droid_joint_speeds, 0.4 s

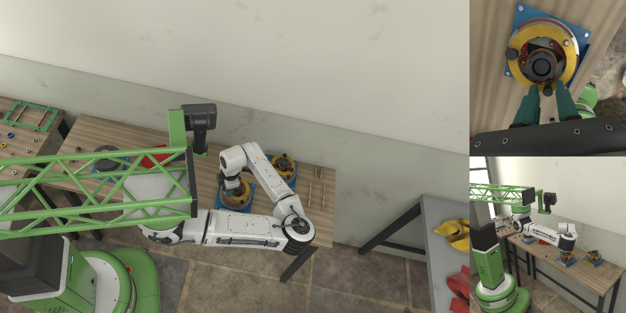R joints 17 85 -101 125 -101 84 100, 559 225 95, 0 0 -100, 17 -99 0, 28. Torso joints 423. Base. Camera 374 -378 1313, 16 52 -84, 98 -15 10

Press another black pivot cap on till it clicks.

[0.07, 0.04, 0.04, 0.06, 0.05, 0.01, -0.03, 0.70, 0.000, 0.000, 0.000, 0.000]
